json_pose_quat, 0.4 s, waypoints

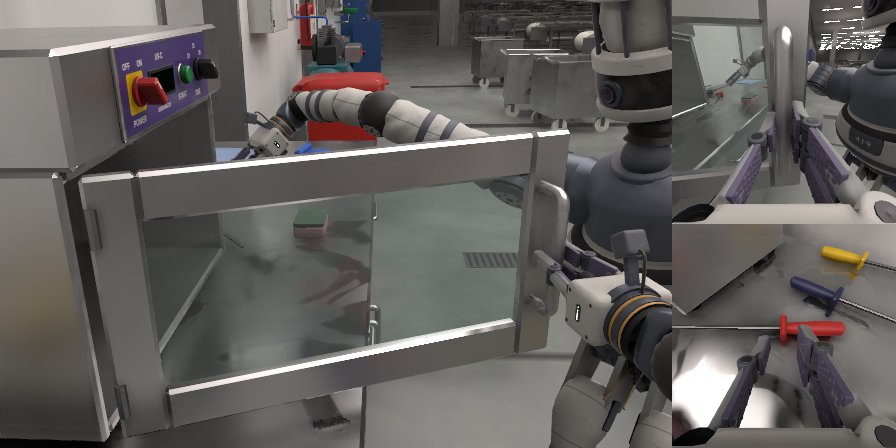R 324 -767 90, 77 -11 -63, -17 -99 -3, 31. L 377 41 168, -51 -86 -1, -86 51 0, 15. Camera 997 373 465, -61 -71 -35, -76 65 -2
{"right": {"position": [0.324, -0.767, 0.090], "rotation": [0.024, 0.899, -0.080, 0.429], "gripper": 0.031}, "left": {"position": [0.377, 0.041, 0.168], "rotation": [0.610, 0.353, -0.617, 0.349], "gripper": 0.015}}

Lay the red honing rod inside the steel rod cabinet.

{"right": {"position": [0.366, -0.773, 0.043], "rotation": [0.026, 0.898, -0.084, 0.430]}, "left": {"position": [0.377, 0.042, 0.168], "rotation": [0.609, 0.356, -0.616, 0.351], "gripper": 0.000}}
